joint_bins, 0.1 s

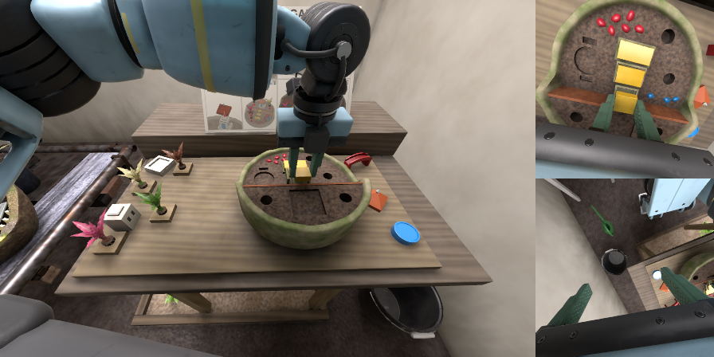R joints 62 141 9 107 150 -107 18, 276 -380 371, 0 0 -100, 0 100 0, 110. L joints 151 8 -101 85 -65 86 84, 509 -17 129, 0 0 -100, 19 -98 0, 31. Torso joints 257. Base. Head 9 46. Camera 238 12 378, 69 11 -72, 16 -99 0

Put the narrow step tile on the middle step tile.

128 128 128 128 128 128 128 255 128 128 127 129 127 127 128 53 128 128 128 128 128 128
